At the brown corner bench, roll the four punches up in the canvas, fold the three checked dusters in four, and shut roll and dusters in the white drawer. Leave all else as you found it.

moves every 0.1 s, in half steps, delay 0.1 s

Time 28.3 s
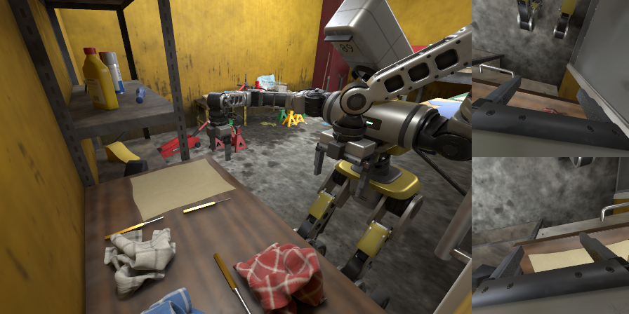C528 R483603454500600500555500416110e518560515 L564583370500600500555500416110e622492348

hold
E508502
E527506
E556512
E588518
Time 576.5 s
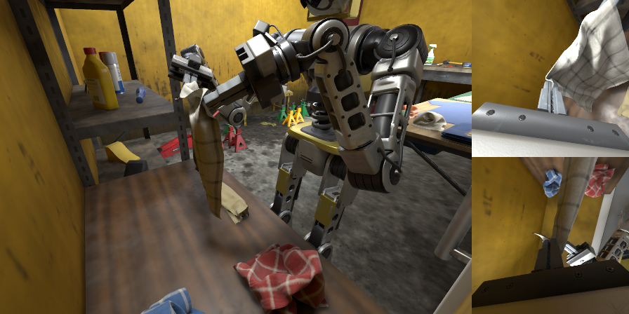C528 R471528388508531405590539520003e496566476 L487524350411544494535577554002e573563353

R515524476496512479500 L493466500485496493500
R516526474497512477500e542522481 L492462502484496492500
R516528474497512477500 L493462500483496494500
R516528474497514477500 L493462500483498494500
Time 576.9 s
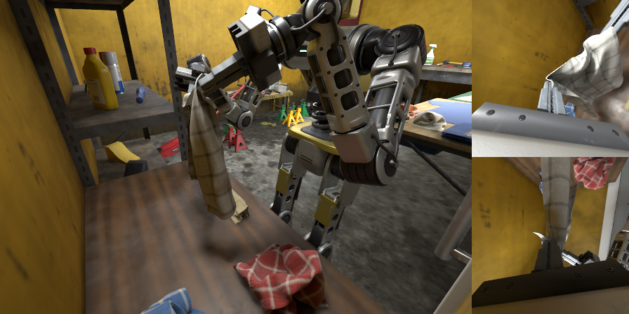C528 R475534382504527404597523510003e505571473 L485516350413548485537581544002e564553348

R516526474497514477500 L491462499483496494500
R516526474497514477500 L490462501484496492500
R515528476497512477500 L492462502485496493500
R511522481497510482500 L495468501487498494500
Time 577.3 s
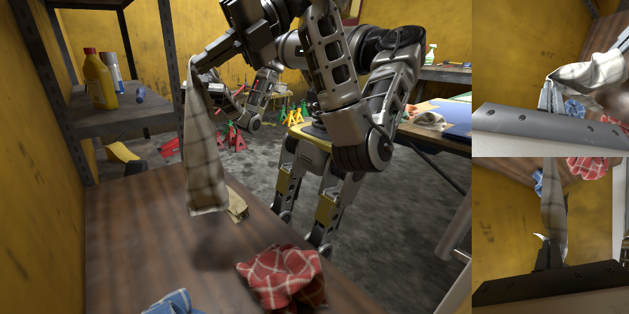C528 R478540377499525403600506500003e515575470 L483507350417550477541584535002e557544345

R508514486498508487500 L497478501490498496500
R505508491500504493500 L498488499
hold
hold
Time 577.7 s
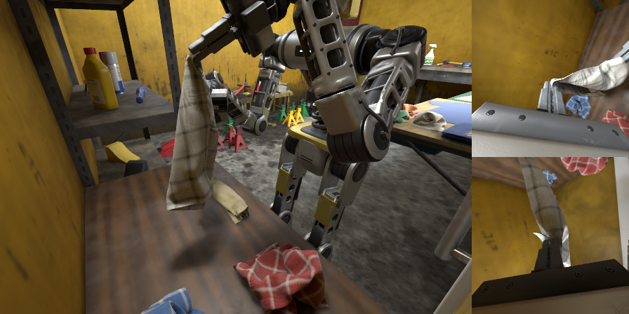C528 R479542375497524403600500497003e518575468 L483504350418550474542585532002e555540344

hold
hold
hold
hold
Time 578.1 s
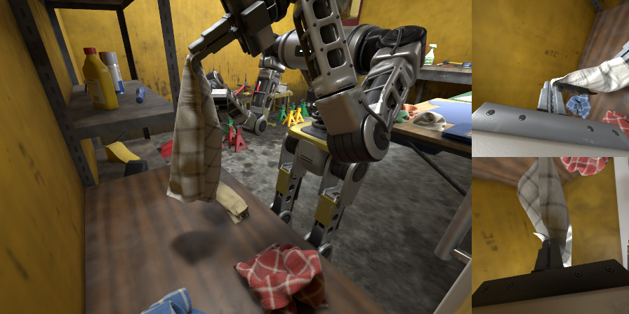C528 R479542375497525403600500497003e518575468 L483504350418550474542585532002e555540344

hold
hold
hold
hold
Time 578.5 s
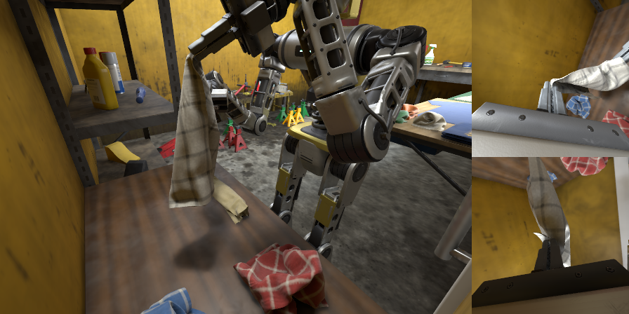C528 R479542375497525403600500497003e518575468 L483504350418550474542585532002e555541344

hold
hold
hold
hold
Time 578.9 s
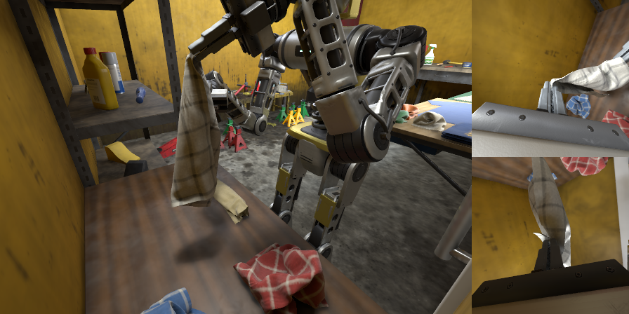C528 R479542375497525403600500497003e518575468 L483504350418550474542585532002e555541344

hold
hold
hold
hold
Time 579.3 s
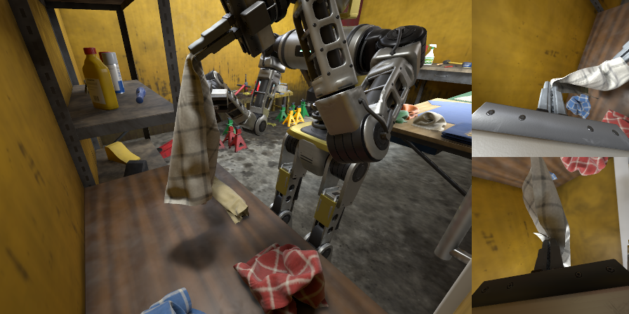C528 R479542375497525403600500497003e518575468 L483504350418550474542585532002e555541344

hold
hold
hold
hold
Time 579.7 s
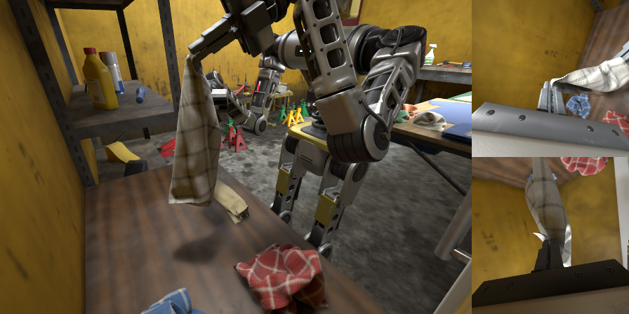C528 R479542375497525403600500497003e518575468 L483504350418550474542585532002e555541344

R501502503500500500514
R500504504500500500528
R500506512498500499500
R501510522498500499530
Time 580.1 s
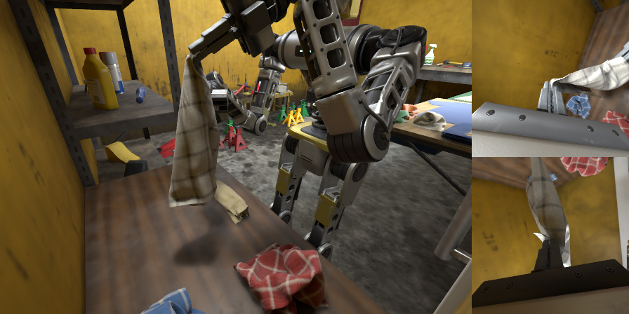C528 R480542376497524403600500497003e519576470 L483504350418550474542585532002e555541344

R499514537497500501500
R499516548496500500500
R498518550496500500500e523516540
R499522544
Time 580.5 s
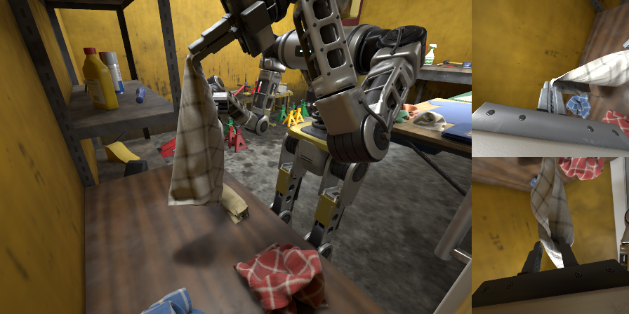C528 R479546385497521402600500497033e522579478 L483504350418550474542585532002e555541344

R501528533498500499500
R501534522
R501542514
R498548511
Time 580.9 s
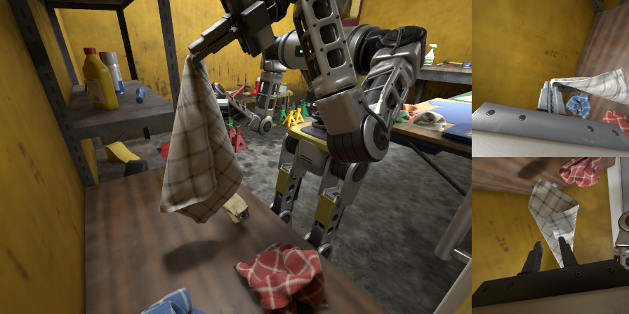C528 R479552391497521402600500497033e526581483 L483504350418550474542585532002e555541344

R499544506
R501532503
R502516501
R500506500
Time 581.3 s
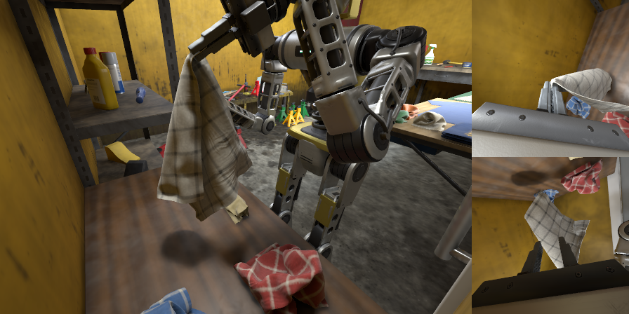C528 R479560392497521402600499497033e529582488 L483504350418550474542585532002e555541344

hold
R500500500
hold
hold
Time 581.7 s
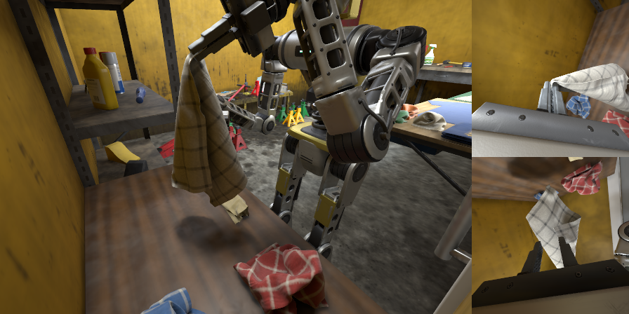C528 R479561392497521402600499497033e529582488 L483504350418550474542585532002e555541344

hold
hold
hold
hold
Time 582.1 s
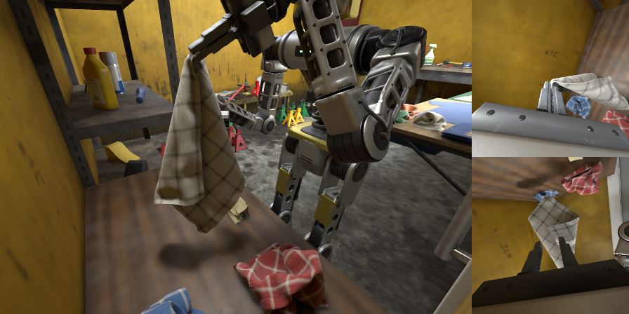C528 R479561392497521402600499497033e529582488 L483504350418550474542585532002e555541344

hold
hold
hold
hold
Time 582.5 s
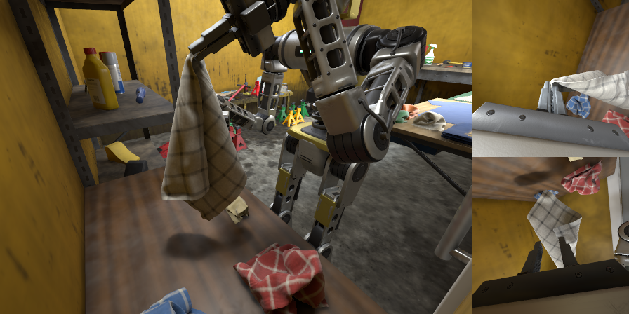C528 R479561392497521402600499497033e530582488 L483504350418550474542585532002e555541344

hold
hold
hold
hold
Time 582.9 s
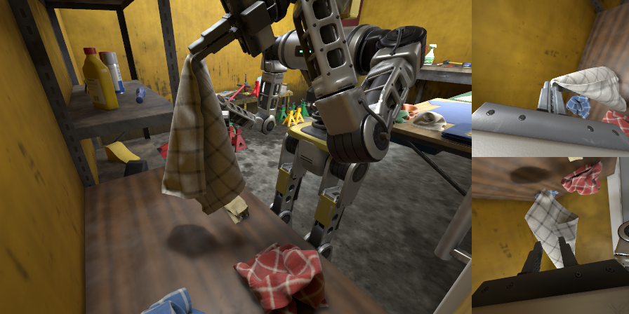C528 R479561392497521402600499497033e529582488 L483504350418550474542585532002e555541344

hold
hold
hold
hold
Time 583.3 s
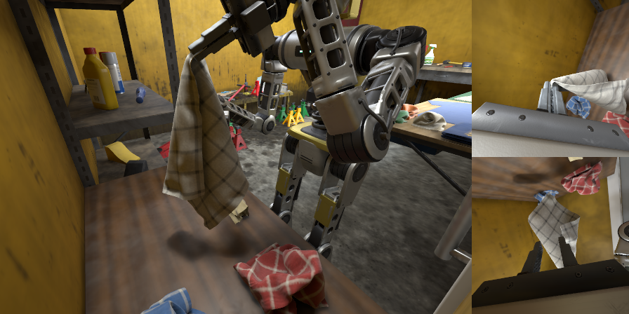C528 R479561392497521402600499497033e529582488 L483504350418550474542585532002e555541344

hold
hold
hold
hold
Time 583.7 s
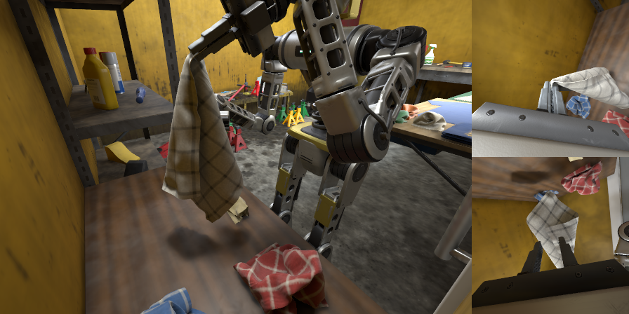C528 R479561392497521402600499497033e529582488 L483504350418550474542585532002e555541344

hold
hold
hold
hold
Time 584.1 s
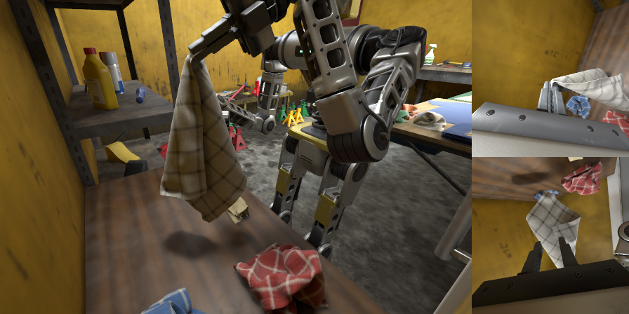C528 R479561392497521402600499497033e529582488 L483504350418550474542585532002e555541344

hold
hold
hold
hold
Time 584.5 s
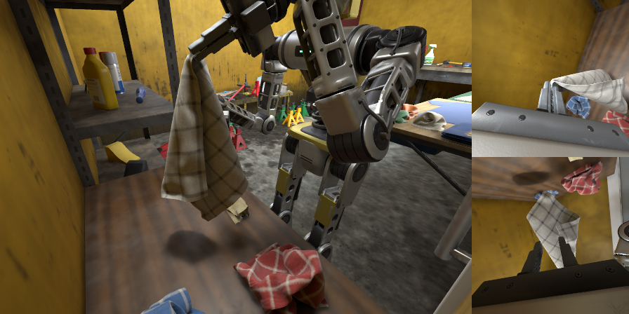C528 R479561392497521402600499497033e529582488 L483504350418550474542585532002e555541344

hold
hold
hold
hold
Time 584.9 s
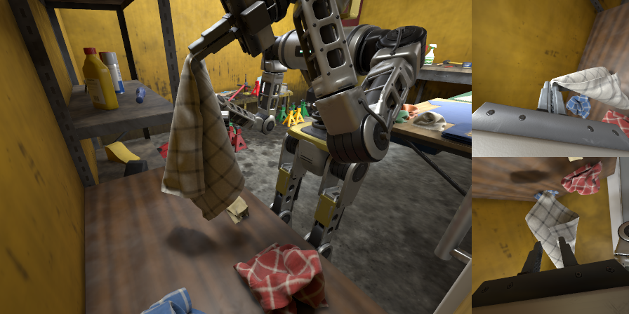C528 R479561392497521402600499497033e529582488 L483504350418550474542585532002e555541344

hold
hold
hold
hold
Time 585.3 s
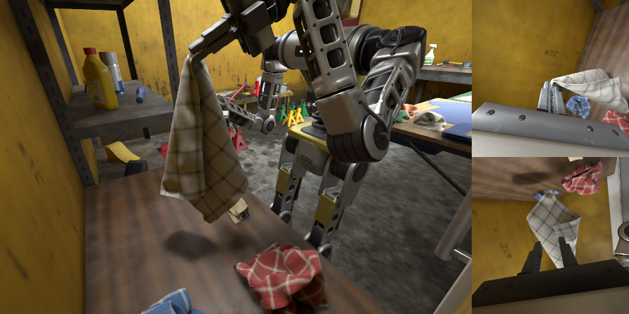C528 R479561392497521402600499497033e529582488 L483504350418550474542585532002e555541344

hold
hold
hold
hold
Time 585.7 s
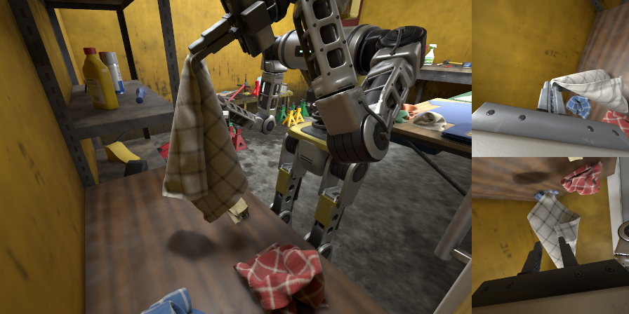C528 R479561392497521402600499497033e529582488 L483504350418550474542585532002e555541344

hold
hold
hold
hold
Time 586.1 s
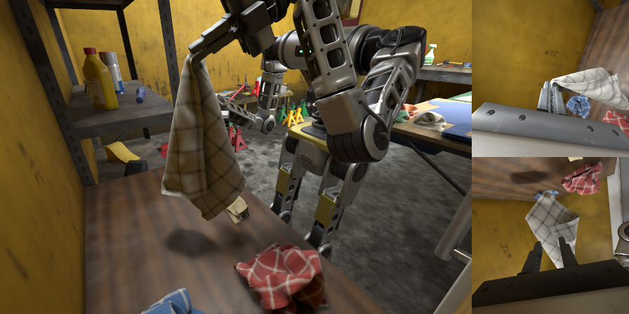C528 R479561392497521402600499497033e529582488 L483504350418550474542585532002e555541344

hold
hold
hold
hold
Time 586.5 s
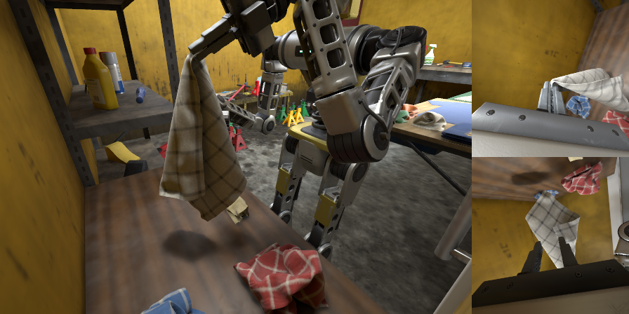C528 R479561392497521402600499497033e529582488 L483504350418550474542585532002e555541344

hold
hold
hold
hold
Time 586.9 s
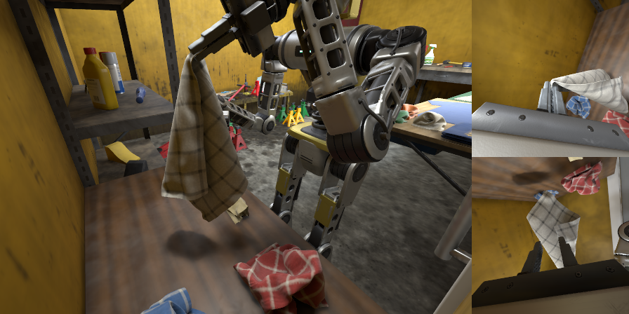C528 R479561392497521402600499497033e529582488 L483504350418550474542585532002e555541344

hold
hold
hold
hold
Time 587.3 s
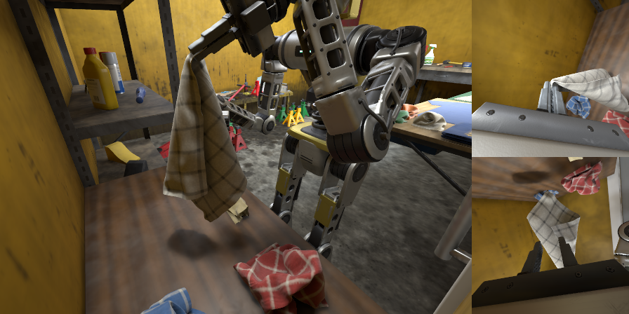C528 R479561392497521402600499497033e529582488 L483504350418550474542585532002e555541344

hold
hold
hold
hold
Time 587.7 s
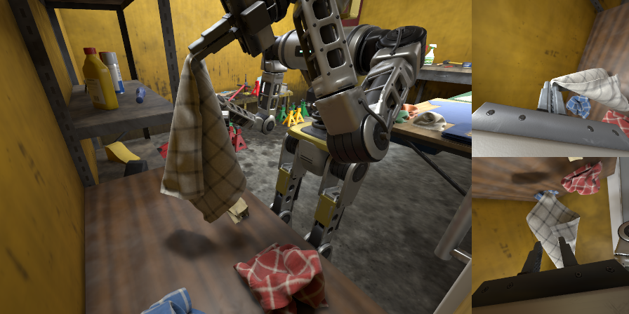C528 R479561392497521402600499497033e529582488 L483504350418550474542585532002e555541344

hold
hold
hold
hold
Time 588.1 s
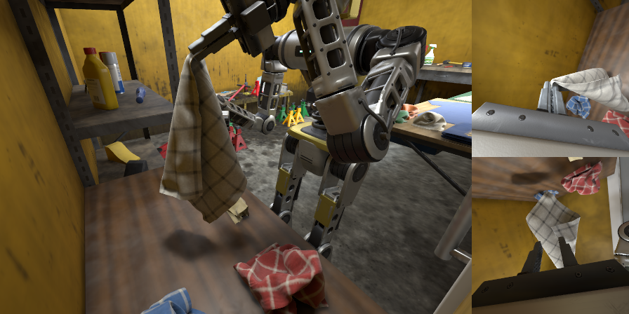C528 R479561392497521402600499497033e529582488 L483504350418550474542585532002e555541344

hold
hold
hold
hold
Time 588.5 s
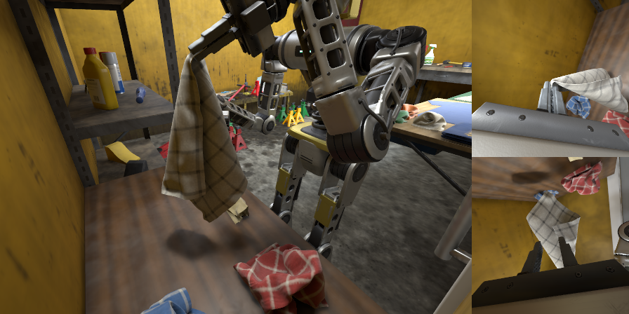C528 R479561392497521402600499497033e529582488 L483504350418550474542585532002e555541344

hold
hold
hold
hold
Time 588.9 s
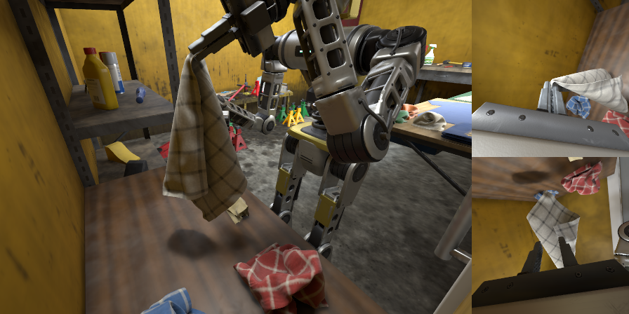C528 R479561392497521402600499497033e529582488 L483504350418550474542585532002e555541344

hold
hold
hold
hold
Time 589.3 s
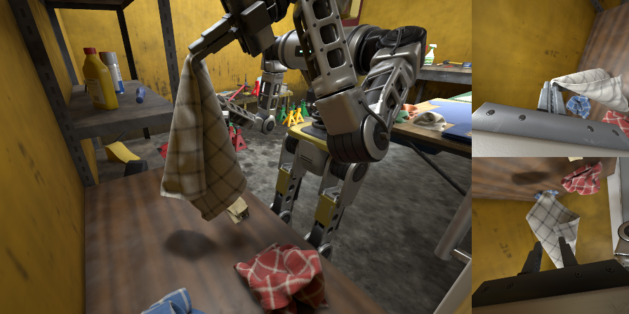C528 R479561392497521402600499497033e529582488 L483504350418550474542585532002e555541344

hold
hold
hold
R496500495499492502500
R492500490497484501500
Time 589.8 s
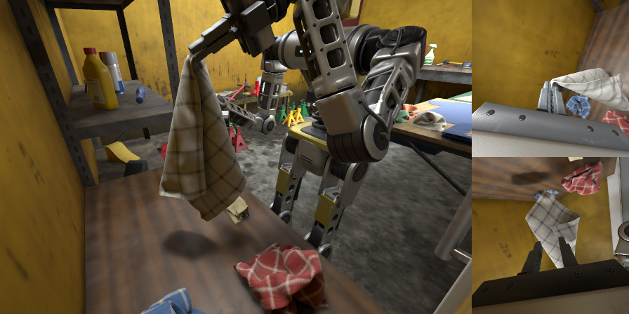C528 R479560391499520402600500499033e528581488 L483504350418550474542585532002e555541344

R488502485498476499500 L500500500498500499500
R487504483497468498500e440484480 L500500500
R486502480496464500500e438480471
R488502481496464500500
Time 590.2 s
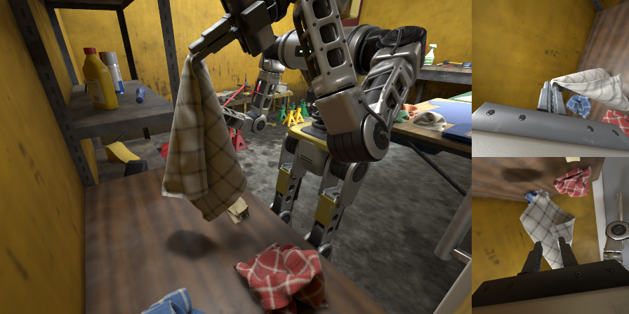C528 R477561388518518403598499518033e519579486 L483504350418550473542585532002e555540344

R491502480496466500500
R493502481496466500500
R494502482498466499500
R497502482498468499500
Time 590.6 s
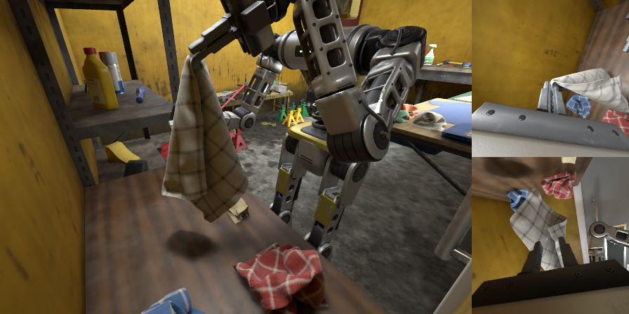C528 R475561384543515411590500543033e506573479 L483504350418550473542585532002e555540344

R502502478497474498500
R505504473497480498500
R507506469498482499500
R511504467498482499500
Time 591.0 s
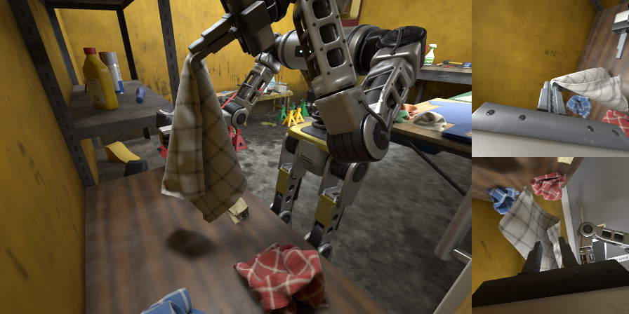C528 R475562379559512420580500560033e498566470 L483504350418550473542585532002e555540344

R511502471498484499500
R508502479498488499500
R504502490
hold
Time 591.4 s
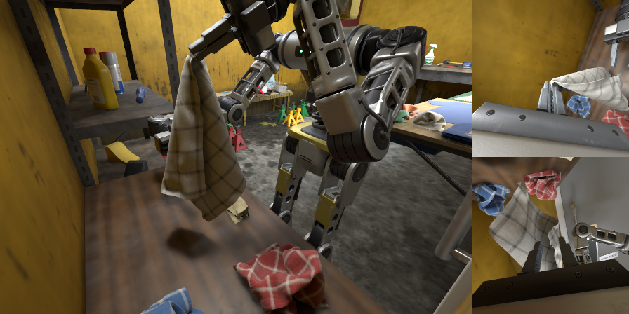C528 R477563373568510427573500568033e494559461 L483504350418550474542585532002e555540344

hold
hold
hold
hold
